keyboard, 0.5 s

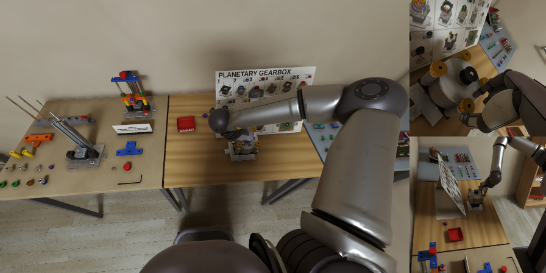R 136 533 324, 0 100 1, 98 0 22, 17, tips 13 18 104, 12 61 106, 5 36 62, -8 33 55. Base. Camera 669, 0 83 55, 100 0 0

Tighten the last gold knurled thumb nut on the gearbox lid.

> a1 f8 s1 q56
